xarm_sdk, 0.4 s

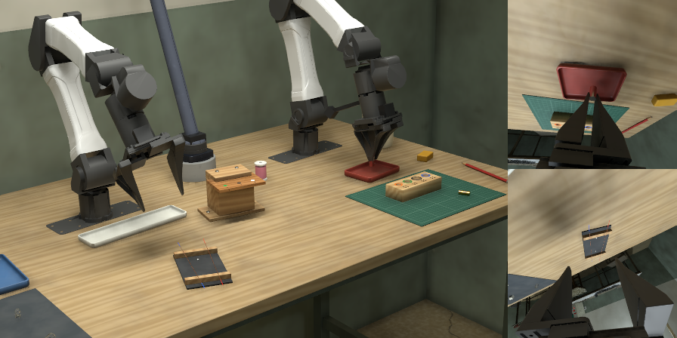R 306 -295 909, 61 2 -79, 25 94 22, 75. L 285 294 844, 29 3 -96, 6 100 5, 11. Camera 1528 -1084 1459, -73 60 -33, 65 76 -4
right.set_servo_cartesian([305.5, -295.3, 909.2, 164.6, 34.5, 156.4])
right.set_gripper_position(850)
left.set_servo_cartesian([285.4, 294.3, 843.5, 177.2, 16.6, 175.6])
left.set_gripper_position(123)

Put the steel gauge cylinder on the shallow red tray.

left.set_servo_cartesian([285.3, 295.2, 829.5, 178.7, 17.4, 176.5])
left.set_gripper_position(9)
